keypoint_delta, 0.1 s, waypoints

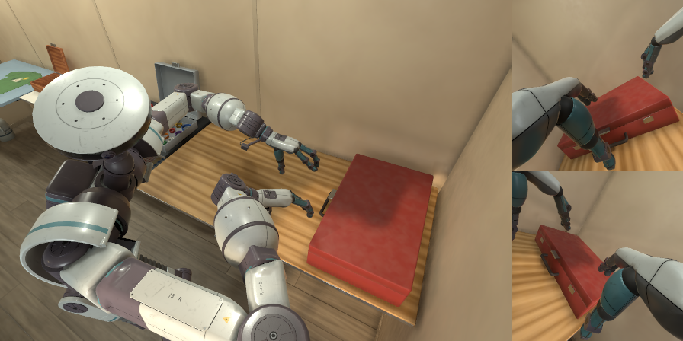R 73 765 601, 33 94 3, 94 -33 9, 119, tips 21 -14 152, 30 130 153, 6 130 155. L 129 740 813, 41 90 -17, -83 44 34, 119, tips 21 14 152, 30 -128 154, 5 -130 154. Base. Camera 1006, -3 67 74, 100 4 0

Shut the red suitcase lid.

done
